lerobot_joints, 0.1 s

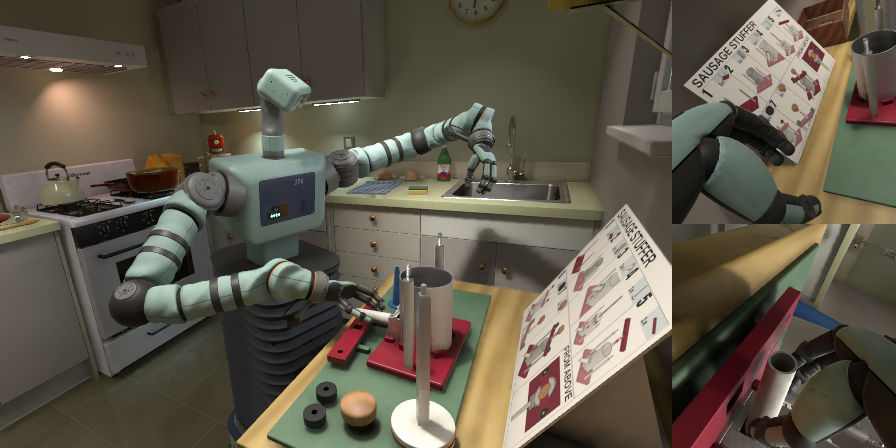R joints 39 53 -44 119 62 -32 -59, 502 -70 56, 85 28 -45, -31 95 0, 34, tips 13 15 105, 18 62 106, 3 61 105. L joints 80 92 -53 97 141 -75 28, 509 301 262, -15 -31 -94, -91 42 0, 39, tips 13 -13 104, 18 -65 106, 4 -65 105. Torso joints 226. Base. Camera 976 -551 448, -74 61 -28, 65 76 -6
{"right_j1.pos": 39.4, "right_j2.pos": 53.2, "right_j3.pos": -43.9, "right_j4.pos": 119.3, "right_j5.pos": 61.8, "right_j6.pos": -31.6, "right_j7.pos": -58.9, "right_grip.pos": 42, "right_thumb_x.pos": 12.5, "right_thumb_y.pos": 14.9, "right_thumb_z.pos": 104.8, "right_index_x.pos": 17.9, "right_index_y.pos": 61.6, "right_index_z.pos": 105.8, "right_middle_x.pos": 3.5, "right_middle_y.pos": 61.2, "right_middle_z.pos": 105.2, "left_j1.pos": 79.6, "left_j2.pos": 92.2, "left_j3.pos": -53.4, "left_j4.pos": 97.4, "left_j5.pos": 140.7, "left_j6.pos": -75.1, "left_j7.pos": 27.8, "left_grip.pos": 49, "left_thumb_x.pos": 13.0, "left_thumb_y.pos": -13.5, "left_thumb_z.pos": 104.2, "left_index_x.pos": 17.7, "left_index_y.pos": -65.4, "left_index_z.pos": 105.6, "left_middle_x.pos": 3.6, "left_middle_y.pos": -65.5, "left_middle_z.pos": 105.0, "t1.pos": 226.1, "forward.pos": 0.0, "left.pos": 0.0, "turn_left.pos": 0.0}

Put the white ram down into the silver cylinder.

{"right_j1.pos": 39.4, "right_j2.pos": 53.2, "right_j3.pos": -43.8, "right_j4.pos": 119.3, "right_j5.pos": 61.8, "right_j6.pos": -31.6, "right_j7.pos": -58.9, "right_grip.pos": 43, "right_thumb_x.pos": 12.6, "right_thumb_y.pos": 14.9, "right_thumb_z.pos": 104.8, "right_index_x.pos": 17.9, "right_index_y.pos": 63.1, "right_index_z.pos": 105.8, "right_middle_x.pos": 3.5, "right_middle_y.pos": 63.4, "right_middle_z.pos": 105.2, "left_j1.pos": 79.6, "left_j2.pos": 92.2, "left_j3.pos": -53.4, "left_j4.pos": 97.4, "left_j5.pos": 140.7, "left_j6.pos": -75.1, "left_j7.pos": 27.8, "left_grip.pos": 49, "left_thumb_x.pos": 13.1, "left_thumb_y.pos": -13.2, "left_thumb_z.pos": 104.2, "left_index_x.pos": 17.6, "left_index_y.pos": -66.1, "left_index_z.pos": 105.5, "left_middle_x.pos": 3.6, "left_middle_y.pos": -66.1, "left_middle_z.pos": 104.9, "t1.pos": 226.1, "forward.pos": 0.1, "left.pos": 0.0, "turn_left.pos": 0.0}
